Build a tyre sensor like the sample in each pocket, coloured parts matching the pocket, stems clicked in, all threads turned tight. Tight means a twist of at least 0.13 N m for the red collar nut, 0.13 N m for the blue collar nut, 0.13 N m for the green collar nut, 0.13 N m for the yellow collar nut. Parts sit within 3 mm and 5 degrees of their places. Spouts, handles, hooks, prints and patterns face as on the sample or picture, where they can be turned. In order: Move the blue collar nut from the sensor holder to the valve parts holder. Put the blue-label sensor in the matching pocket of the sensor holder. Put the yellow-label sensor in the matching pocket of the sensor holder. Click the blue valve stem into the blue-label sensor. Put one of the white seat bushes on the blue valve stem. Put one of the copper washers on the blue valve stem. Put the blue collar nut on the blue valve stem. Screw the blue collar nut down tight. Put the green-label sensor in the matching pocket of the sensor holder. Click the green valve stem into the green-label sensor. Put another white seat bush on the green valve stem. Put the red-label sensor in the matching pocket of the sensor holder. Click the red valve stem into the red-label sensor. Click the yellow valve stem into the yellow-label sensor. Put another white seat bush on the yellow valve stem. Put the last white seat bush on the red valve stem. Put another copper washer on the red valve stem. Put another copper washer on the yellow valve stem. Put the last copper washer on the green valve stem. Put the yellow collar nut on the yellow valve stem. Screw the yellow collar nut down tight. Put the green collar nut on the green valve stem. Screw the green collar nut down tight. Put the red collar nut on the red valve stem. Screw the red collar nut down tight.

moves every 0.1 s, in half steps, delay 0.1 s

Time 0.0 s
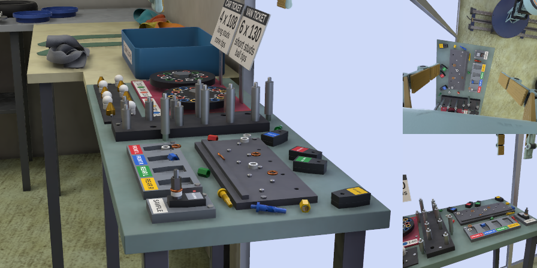C518 R513531492500600500402500479176e468370415

hold
R500504500
R500514500e500514500
R500528500e499530498
R500540500e500540500
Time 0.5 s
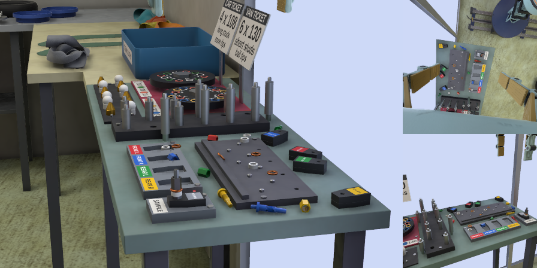C518 R513535492500600500402500479176e468373415

R500548500e503544503
R500550500e504544505
R500546500e501542502
R500540500e500540500
